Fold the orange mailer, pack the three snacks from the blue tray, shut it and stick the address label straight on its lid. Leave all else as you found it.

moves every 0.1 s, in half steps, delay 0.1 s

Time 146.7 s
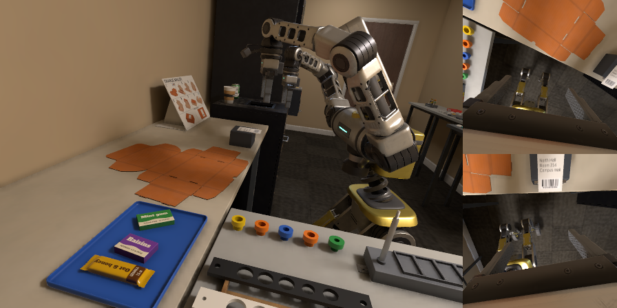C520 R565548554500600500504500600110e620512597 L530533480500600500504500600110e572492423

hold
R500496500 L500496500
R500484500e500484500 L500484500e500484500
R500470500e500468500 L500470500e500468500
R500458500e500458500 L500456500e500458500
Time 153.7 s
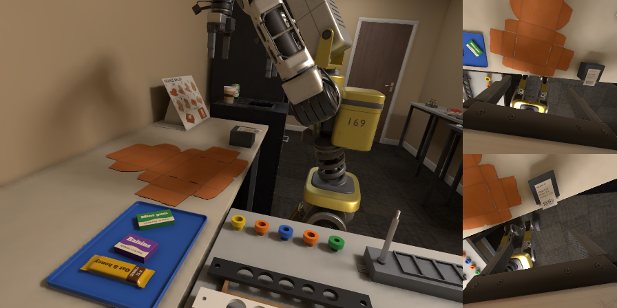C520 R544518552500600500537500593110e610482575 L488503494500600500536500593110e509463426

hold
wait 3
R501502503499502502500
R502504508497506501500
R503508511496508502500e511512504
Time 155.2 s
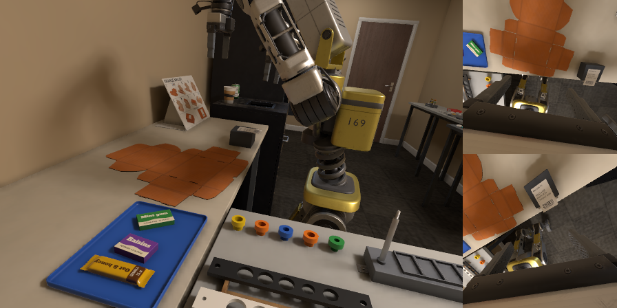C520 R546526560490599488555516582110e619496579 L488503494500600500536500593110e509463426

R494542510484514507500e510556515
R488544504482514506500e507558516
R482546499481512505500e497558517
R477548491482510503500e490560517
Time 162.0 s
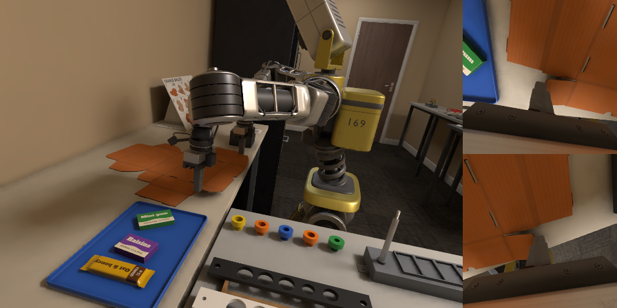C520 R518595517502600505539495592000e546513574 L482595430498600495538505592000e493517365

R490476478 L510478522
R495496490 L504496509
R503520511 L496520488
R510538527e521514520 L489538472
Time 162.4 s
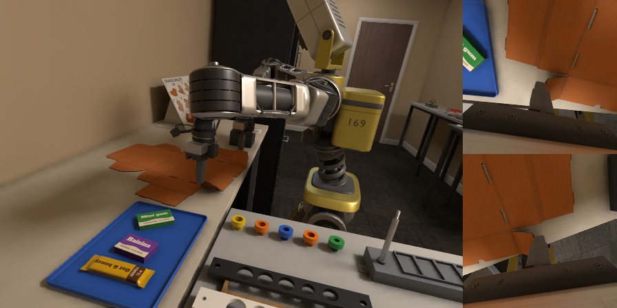C520 R518593516502600505539495592000e546512574 L482593431498600496538504592000e493516365

R511548525 L490548473
R508546514 L495546485
R498530499496500502500 L501528503503500499500
R492506486493500503500 L505506515507500497500
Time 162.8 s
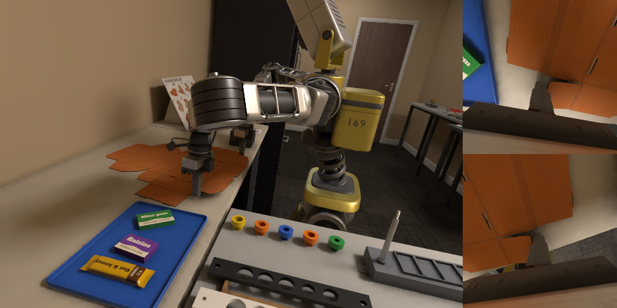C520 R519602519501600503539497592000e548516576 L481602428499600497538503592000e494520363

R492484479 L508484521
R493472477 L510472522e493484508
R488468469496500502500 L513468529505500499500e492484514
R485470463493500503500 L515472537
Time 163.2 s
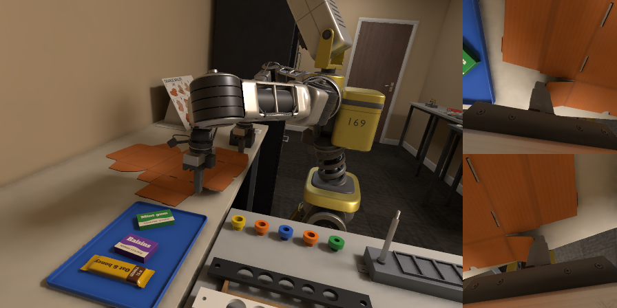C520 R517597515500600501539499592000e546514574 L483597431500600499538501593000e494518364

R481476454491500504500 L520476545509500496500
R480482448488500504500 L522482553512502496500
R479488445486500503500 L521488555513500494500
R477486444484500507500 L523484556516500493500
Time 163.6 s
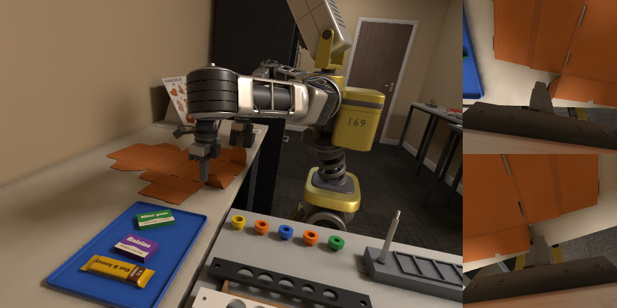C520 R513592506498600494538506592000e543513571 L487592441503600506538493592000e490516369

R477496444484500507500 L524494554518500494500
R480510448487500506500 L522510553515500495500
R480524453487500506500 L519526546513500494500e482510526
R483534459485500505500e483528485 L515536542515500495500e486516524
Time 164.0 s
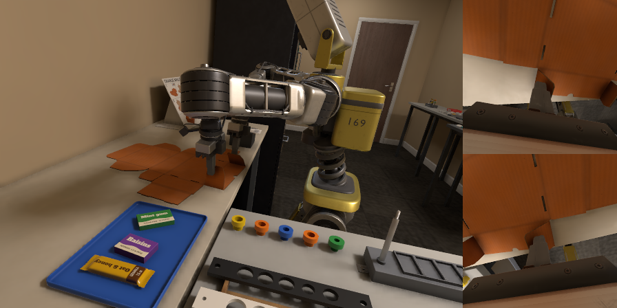C520 R509594495493598484538518591000e538517567 L491593452507598517538482591000e487518374

R488544469487500506500e487530490 L512544531512500496500e490524517
R492544479490500505500 L508544521509500496500e491524511
R497530489 L505530510
R499506497 L501506503
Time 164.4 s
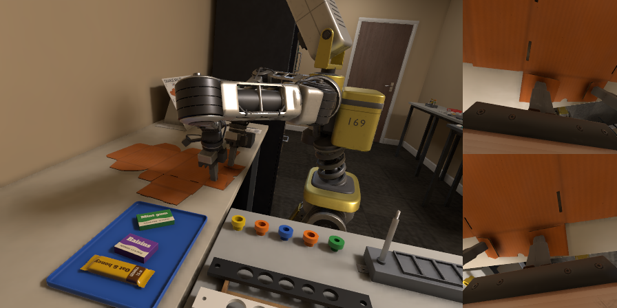C520 R507601490490597477537525589000e536522566 L493601457510597523537475589000e485522377

R500476500503500499500 L499470497497500501500
R500442504507500497500 L496438495495500501500
R495412516509500496500 L486412492491500504500
R486406531512500496500 L469408489488500504500
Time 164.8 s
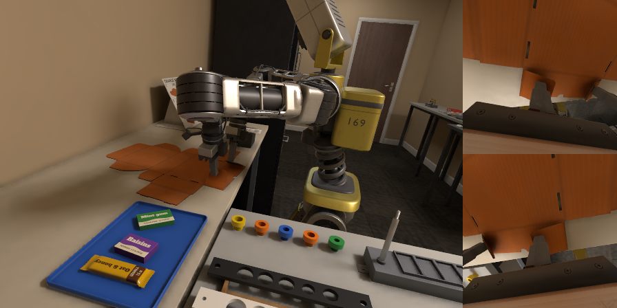C520 R506591491492598481537521590000e537516566 L492590456508598520537479590000e486517375

R465436558513500494500 L435436484487500506500e503462502
R443476583513500494500 L400476480487500506500e497478512
R432504597513500494500 L383506476488500504500
R431518599513500494500 L383520476488500504500
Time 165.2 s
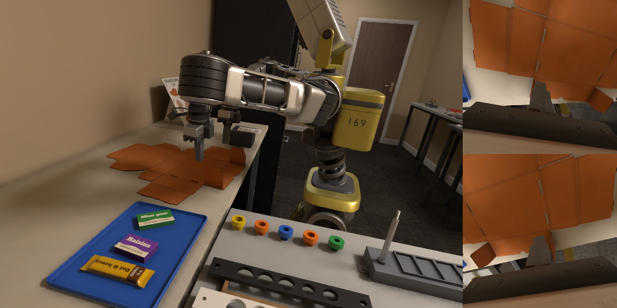C520 R496583507496599490538511592000e540511569 L474582452505599511538488592000e486512377

R435530596512500496500 L386530476488500504500
R439542594512500496500 L389540475487500506500
R442546593512500496500e491522495 L393546475487500506500
R446544586511500497500e486520489 L401546475490500505500
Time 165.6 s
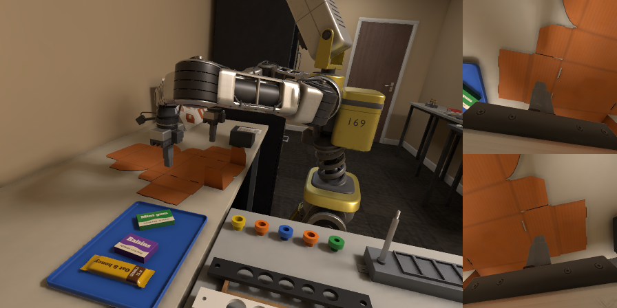C520 R483590527500600498538502592000e540516569 L450590447502600502538498592000e482515384

R453538574510500499500e483516485 L415540479492500505500
R463530557508500498500e483516485 L433532483492500505500e487514537
R479516532e492514493 L461520491
R493504512
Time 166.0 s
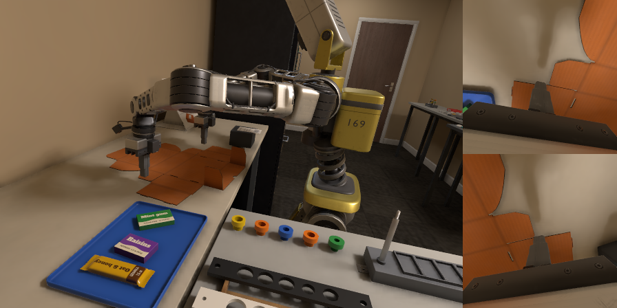C520 R476597540502600503538496592000e537519567 L436596444499600497538503592000e479518392

hold
hold
hold
hold
R498518508 L500518504
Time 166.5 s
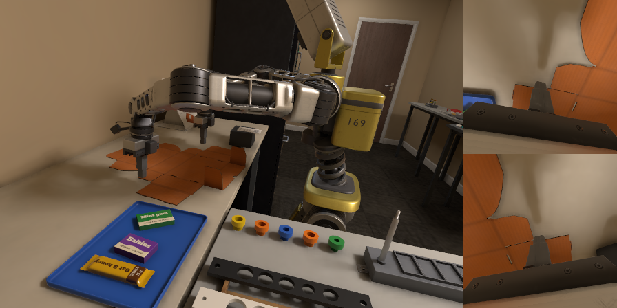C520 R476597540501600503538496592000e537519567 L436597443499600497538503592000e479518392

R494534513500498500500 L500536507
R496540511 L502540508500498500500
R497530505 L501528505
R500516500 L501516503
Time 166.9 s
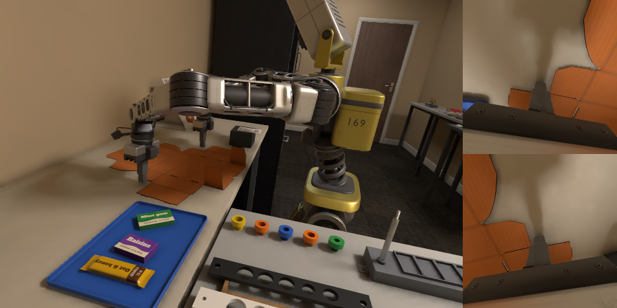C520 R475603542502600503537496593000e536523566 L436603445499600497537503593000e478522394

R499504497 L501506503
R495504485 L505504515
R491502476 L509502524
R491502476 L509502524
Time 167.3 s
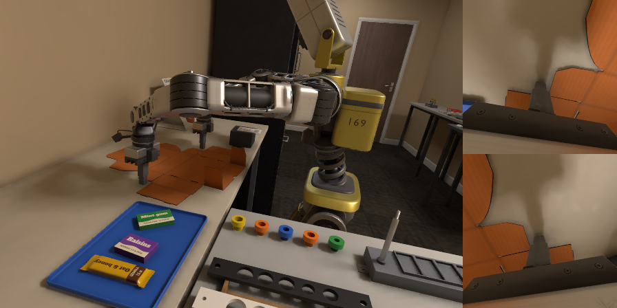C520 R474604541501600504537496593000e535524565 L437603446499600497537503593000e478522395

R494500487500500500500 L504500512
R498490492 L503490507
R496476491 L503476507
R496462488 L504462512
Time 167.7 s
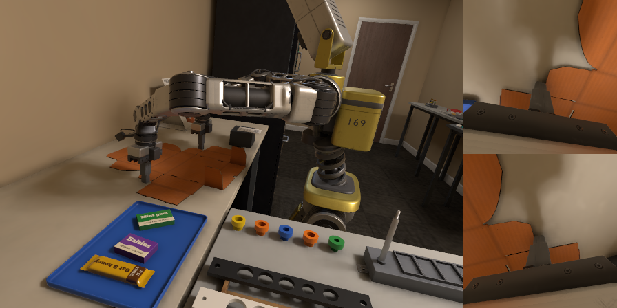C520 R474603539502600505537495593000e535523564 L437602448499600496537504593000e478521395

R494456482 L506456518
R491458476 L509458524
R490460473 L511462528
R492476479 L508476521
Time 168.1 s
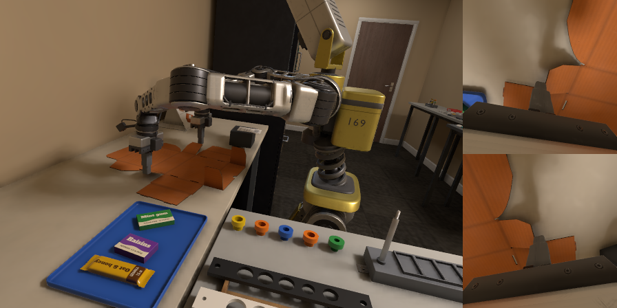C520 R472594536502600505537495593000e534519563 L438594450498600496537504593000e478517396

R496496491 L504496509
R504520512 L496520488
R511538528 L490538470
R510548527 L489550472
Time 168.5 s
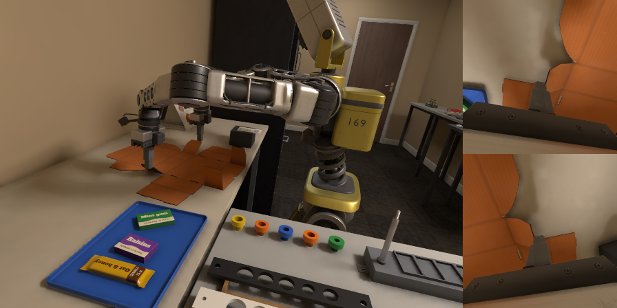C520 R473594537502600504537495593000e535520564 L438594450498600497537504593000e478519395

R507546516 L493546484
R499528497496500502500 L501528503503500499500
R495506485493500503500 L505506515505500499500
R491482480 L509484520505500499500
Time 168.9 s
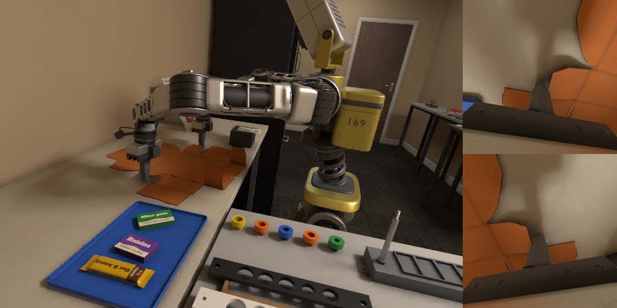C520 R473602539501600502537498593000e536524565 L437602448499600498537502593000e478522395

R492470479497500501500 L510472522
R488468469496500502500 L512468531504502498500
R486472461493500503500e489482487 L515470537505502496500
R482476452492500502500 L519476546508502495500e498486515
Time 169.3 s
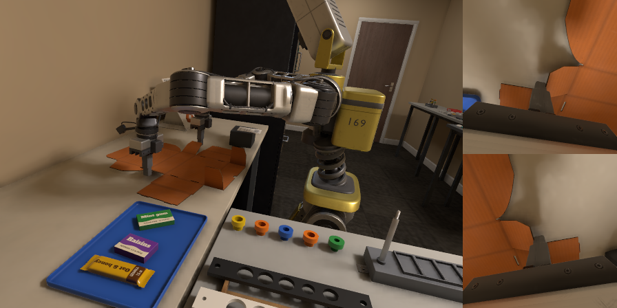C520 R472596535500600501538499593000e534520564 L439596452500600500537500593000e478519395

R479482445489500503500 L522482553509502496500
R479488443488500504500 L523488556513500494500
R479484443484500507500 L521486555516500493500
R479496443484500507500 L521494555516500493500
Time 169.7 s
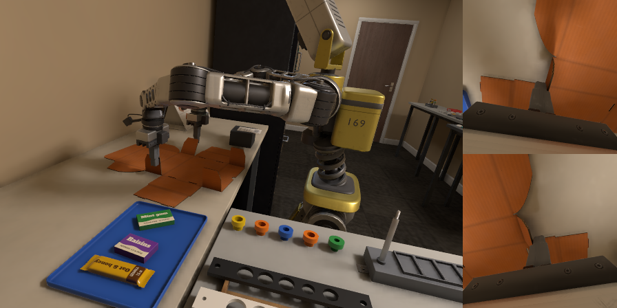C520 R468592525497600493537508592000e532520560 L443592462503600508537491593000e477518398

R480512448484500507500 L520508552515500495500
R481526454485500505500 L518524548515500495500
R484534460487500506500 L516534543515500495500
R488544469490500505500 L514544532512500496500
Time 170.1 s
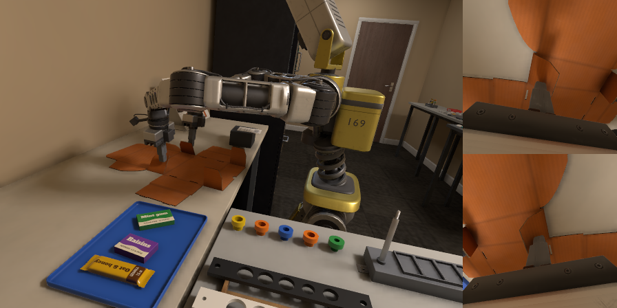C520 R464595514493598482537519591000e529525557 L447595473507598519536480591000e477523402

R492546479491500504500 L510544522509500496500
R495530490 L504530512
R498506496 L501506503
R500472500503498499500 L500472500497500501500
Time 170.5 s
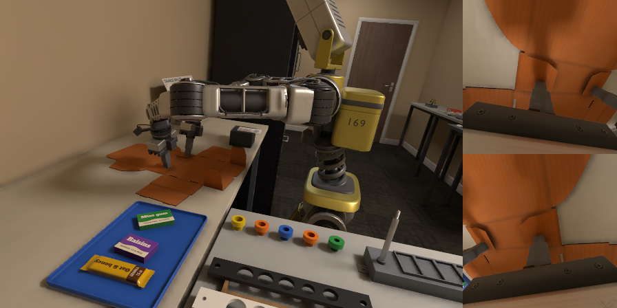C520 R462601510491597477537525590000e529529556 L449601476509597524536475590000e477527403

R503436502505498499500 L500436496495500501500
R515406509509500496500 L504406481491500504500e504442481
R536402514512502496500 L516404465488500504500e509434470
R570436519513500494500 L538438437487500506500
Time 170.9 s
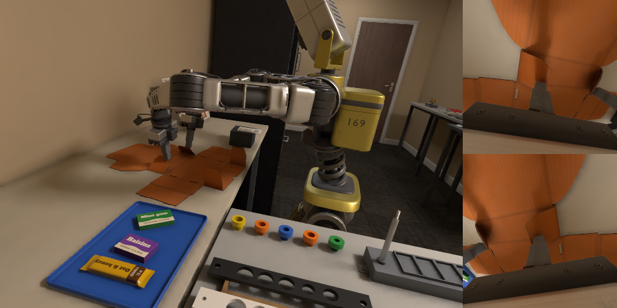C520 R464587511492598482537520591000e530518558 L449587474507598519536479591000e477516400

R602480529513500494500 L556480410485500505500
R607512551513500494500e560476564 L543512390486500503500
R593528575512500496500e563486562 L517528382488500504500
R575538592510500495500 L493538379488500504500
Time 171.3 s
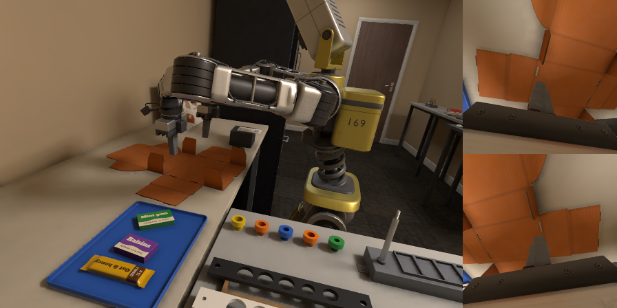C520 R484583519496600491537510592000e542513571 L458583455503599510537490592000e483513382

R565542602511500493500 L480542383489500503500
R559542603511500493500 L475542387487500502500
R557540600510500495500 L476540390488500504500
R550534584509500496500 L478534405491500504500e529506459
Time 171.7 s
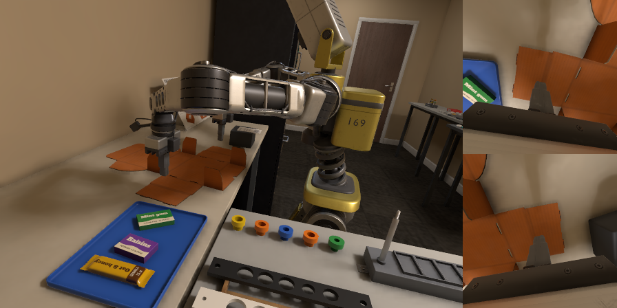C520 R498592540500600499537501593000e557516581 L454592430501600502537498593000e490517368

R540526566509500496500 L483528424492500502500
R521516538 L490514459
L498506485497500501500
hold
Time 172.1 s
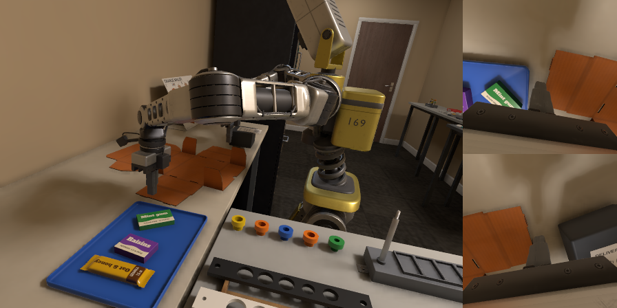C520 R505597552501600504537496593000e563517584 L451596417499600497537503593000e493518365

hold
hold
hold
R501518498 L500518500
R502534497 L499536497
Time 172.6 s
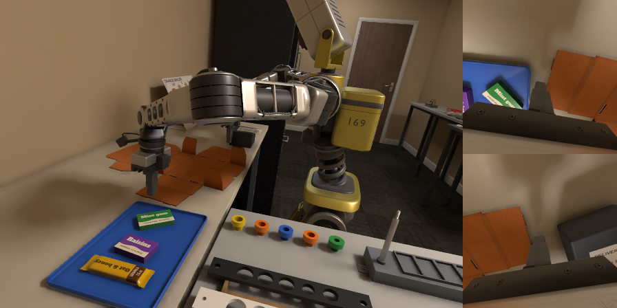C520 R505597552501600504537496593000e562517584 L451597417499600497537503593000e493518365

R503538495 L499540497
R502528497e492506498 L499528497500502500500
R501516498 L500514500e499502502
R499506497e495496497 L501504503
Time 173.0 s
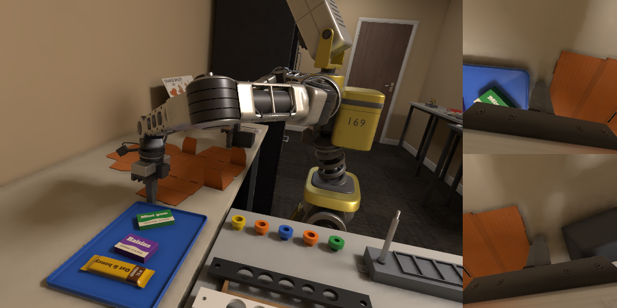C520 R505603551502600504537496593000e561520583 L451603416499600497538503593000e492519366

R496502488e490496494 L506504513
R491502476 L509502524500500500500
R492502479 L511502525
R495498490 L505500515
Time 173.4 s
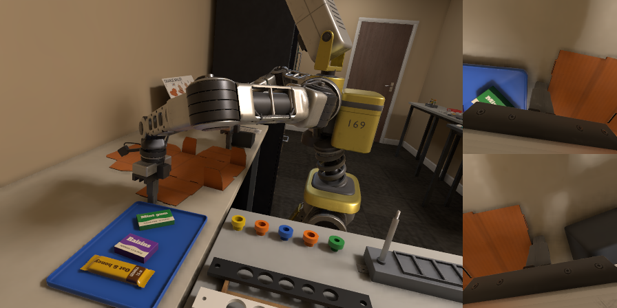C520 R504604548502600504537495593000e558519582 L452603419498600497538504593000e491521367

R497488493 L503490507
R497474493 L505476508
R496462488 L504462512
R492456481 L508456519e499482502
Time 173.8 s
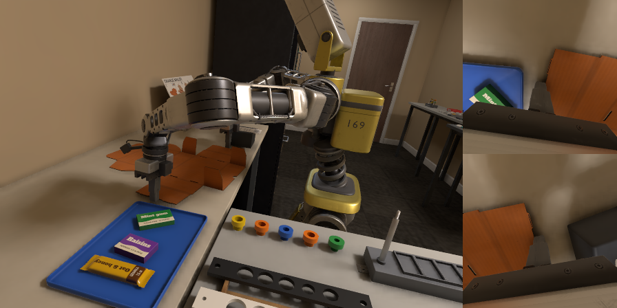C520 R504600548502600505538495593000e559517582 L452601419498600496537505593000e492519366

R489456475 L508456526e498480503
R487460471 L511462528e495484509
R492478479 L508476521
R496496491 L505494510
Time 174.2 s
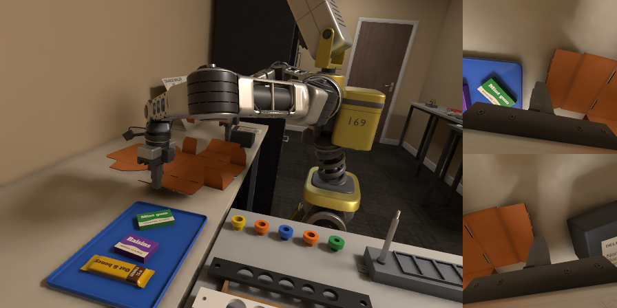C520 R502592544502600505537495593000e557513581 L453592423498600496537505593000e491516367

R505526515 L495528485
R513552533 L487554467
R512560531 L490560470
R507548516 L495548485
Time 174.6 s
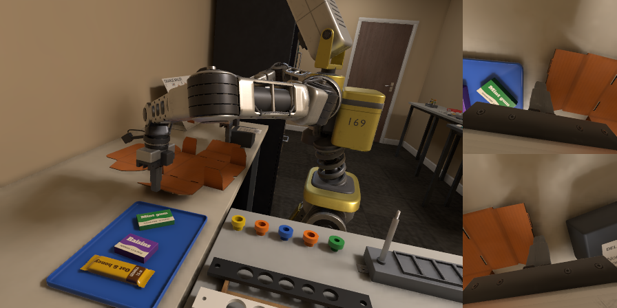C520 R504599548502600504537495593000e559517583 L452599419499600496538504593000e492519366

R501526498 L501526503
R494504487 L504504512
R493482484496500502500 L505482515503500499500
R495464485493500503500 L505464515507500497500
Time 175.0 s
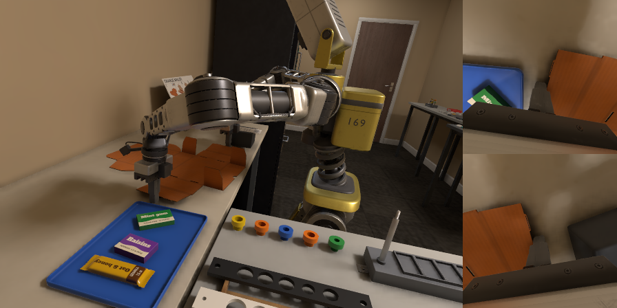C520 R504603548502600504537496593000e558518582 L452603419499600497538504593000e492520367

R492452479493500503500 L508452521
R489448472 L511448528
R484444460497500501500 L516446540503500499500e496478507
R481444451496500502500 L519444549505500499500e492476514
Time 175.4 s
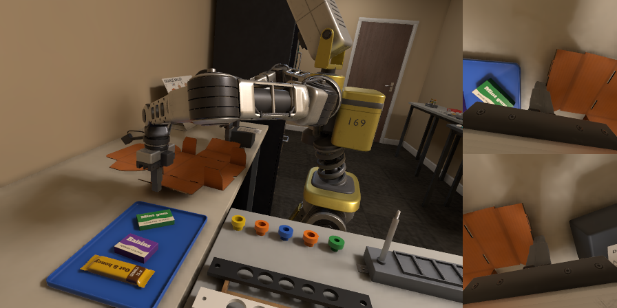C520 R502593544500600501537499593000e558514582 L454593423500600499537501593000e492517367

R476444439493500503500 L524444561508500498500e489478519
R472446430491500504500 L529444571510500495500e487480522
R469448420485500505500 L531446580513500494500e485482526
R468454418482500506500 L532454582516502493500e483486527
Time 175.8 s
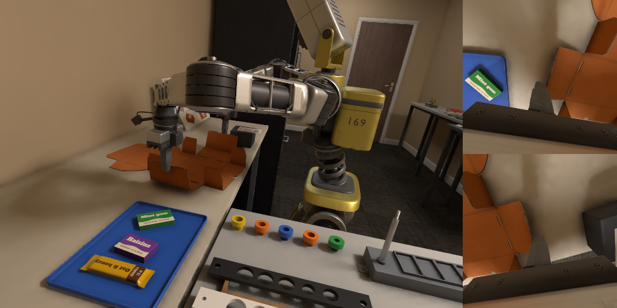C520 R497581531498600496537505593000e551510577 L459581437502600505537494593000e489512371

R466470417481500508500 L532470582519502492500e484486530
R468486418483500509500 L532486582519500492500e482492534
R469504420484500507500 L531504580516500493500
R472514430485500505500 L528514570515500495500
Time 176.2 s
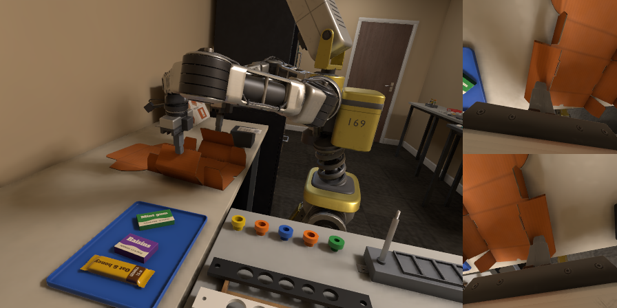C520 R490576513493598484537518591000e544510572 L466576454507598517537481591000e485511378

R482514456 L516514543509500496500
R493500484 L507500516
R498464496 L502464501
R495432490502500501526 L502432497500496500515
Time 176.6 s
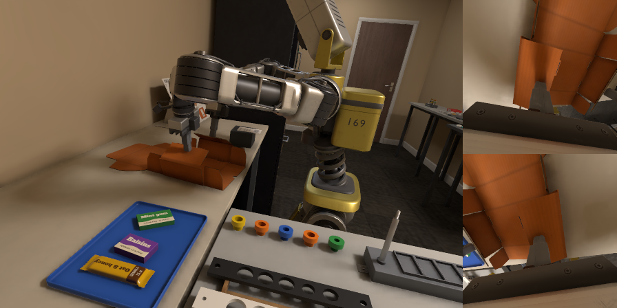C520 R487577506492597479537523590000e541511569 L469576461509597522537476590000e484511381

R477434465515500495500e461450444 L511434490499482497500
R460466439531500488540 L523456481496466495532
R458526437533500487540 L532486475493452491500
R471580455525500489540 L536506471493442489520
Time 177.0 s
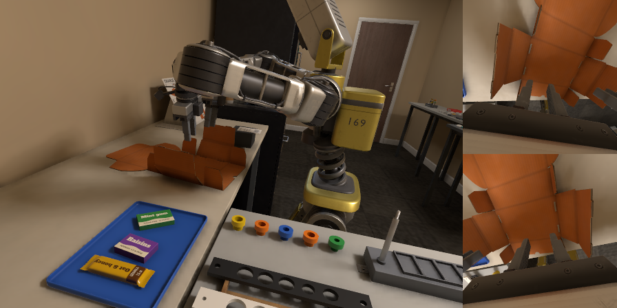C520 R481566497497600492537509592066e529504552 L472565459507597522520477595034e487507376

R485616482513500494540 L540516473493438489500e518496474
R496630495504500500516 L541518471492436490520e519494472
R501624503 L542518469492436490500
R502610501500500500500 L541520471493436489512
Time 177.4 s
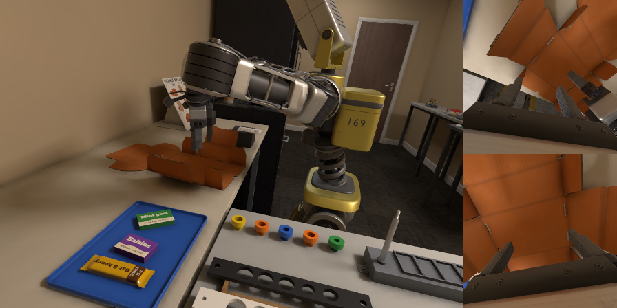C520 R478591493500600501538499593110e523516545 L481568453505598520474482595074e491507370

R500586500503500499500 L537526473493436489500
R500560500503500499500 L532532477493436489503
R501536505503500499500 L527538482493438489500e504504498
L517546487491438488500
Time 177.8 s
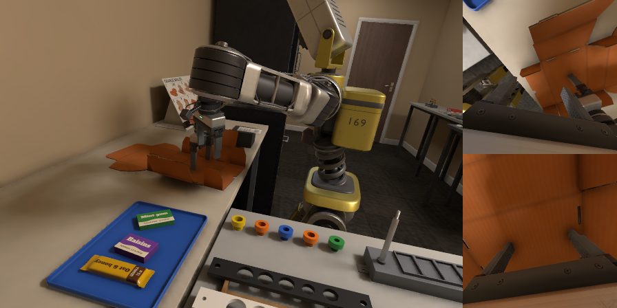C520 R478603493499600500538500593109e522522543 L489573447504598517433490574089e493508367

L512550491491438488500
L510550495492442490500
R501534505507500497500 L504530498496462495500
L498512499
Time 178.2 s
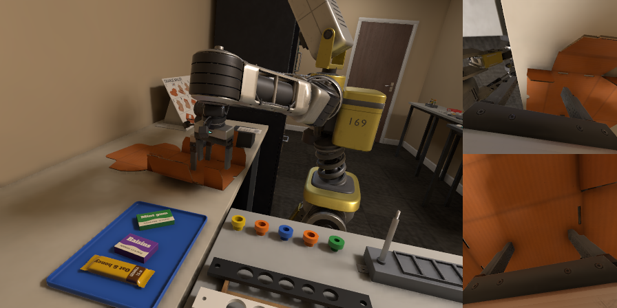C520 R478603493500600500538500593109e522522543 L492583445505599513408499540089e491511369

hold
hold
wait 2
L495500501
L492502502
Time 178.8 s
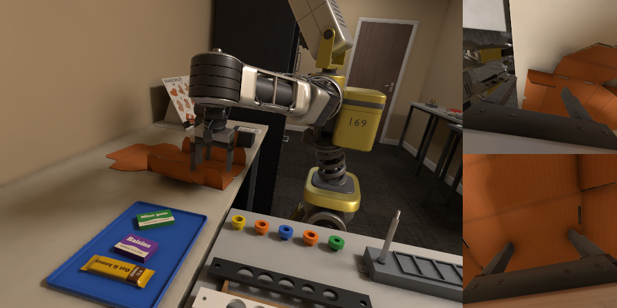C520 R478603493500600500538500593109e522522543 L492584445505599513407499537089e491511368

hold
L493502500
hold
hold
